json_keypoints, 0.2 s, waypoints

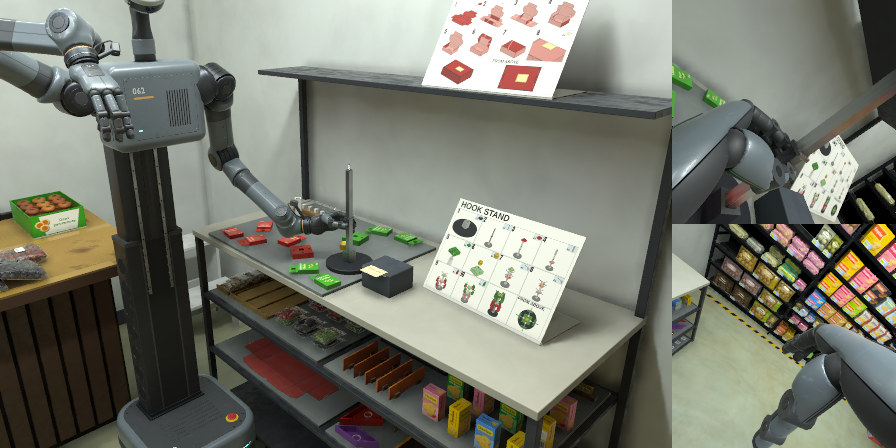R 525 -304 590, 0 0 -100, 100 0 0, 96, tips 17 -13 122, 29 106 123, 6 107 125, -18 107 121. L 433 454 160, 100 2 4, 2 -100 -3, 10, tips 16 -34 124, 25 -60 125, 6 -60 124, -14 -59 120. Base. Camera 1685 -734 806, -69 63 -35, 67 74 -1
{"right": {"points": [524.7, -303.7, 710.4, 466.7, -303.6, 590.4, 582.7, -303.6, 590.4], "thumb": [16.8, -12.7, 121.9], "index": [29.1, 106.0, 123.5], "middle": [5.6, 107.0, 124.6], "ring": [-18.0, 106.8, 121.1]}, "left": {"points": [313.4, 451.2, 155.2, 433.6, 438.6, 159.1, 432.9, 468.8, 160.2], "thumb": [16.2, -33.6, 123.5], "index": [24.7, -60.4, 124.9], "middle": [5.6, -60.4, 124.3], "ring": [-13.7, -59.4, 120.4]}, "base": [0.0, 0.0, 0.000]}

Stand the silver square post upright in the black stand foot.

{"right": {"points": [524.6, -303.4, 710.5, 466.6, -303.3, 590.5, 582.6, -303.3, 590.5]}, "left": {"points": [313.7, 451.3, 153.0, 433.8, 443.7, 157.0, 433.4, 463.7, 157.7], "thumb": [18.8, -59.6, 113.4], "index": [23.7, -44.7, 118.9], "middle": [5.6, -55.1, 122.3], "ring": [-13.6, -54.5, 118.4]}}
